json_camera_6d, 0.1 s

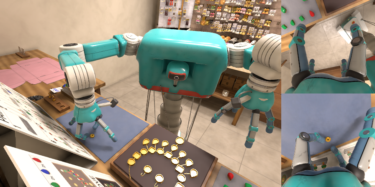R -171 136 549, -2 85 52, -42 47 -78, 24, tips 0 -19 111, 96 0 108, 0 19 111, -91 0 113. L 292 90 460, -3 85 53, -97 -16 20, 126, tips 0 73 123, 73 0 123, 0 -73 123, -73 0 123. Base. Camera 431, 3 -85 -53
{"right": {"position": [-0.171, 0.136, 0.549], "rotation": [0.909, 0.235, -0.343, -0.415, 0.470, -0.779], "gripper": 0.024, "thumb": [0.000, -0.019, 0.111], "index": [0.096, 0.000, 0.108], "middle": [0.000, 0.019, 0.111], "ring": [-0.091, 0.000, 0.113]}, "left": {"position": [0.292, 0.090, 0.460], "rotation": [-0.253, 0.509, -0.823, -0.967, -0.160, 0.198], "gripper": 0.126, "thumb": [0.000, 0.073, 0.123], "index": [0.073, 0.000, 0.123], "middle": [0.000, -0.073, 0.123], "ring": [-0.073, 0.000, 0.123]}, "base": [0.000, 0.000, 0.000]}

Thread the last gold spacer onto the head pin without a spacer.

{"right": {"position": [-0.171, 0.145, 0.554], "rotation": [0.910, 0.235, -0.343, -0.415, 0.470, -0.779], "gripper": 0.015, "thumb": [0.000, -0.014, 0.111], "index": [0.096, 0.000, 0.108], "middle": [0.000, 0.015, 0.111], "ring": [-0.096, 0.000, 0.109]}, "left": {"position": [0.291, 0.090, 0.460], "rotation": [-0.253, 0.509, -0.823, -0.967, -0.160, 0.199], "gripper": 0.126, "thumb": [0.000, 0.073, 0.123], "index": [0.073, 0.000, 0.123], "middle": [0.000, -0.073, 0.123], "ring": [-0.073, 0.000, 0.123]}, "base": [0.000, 0.000, 0.000]}
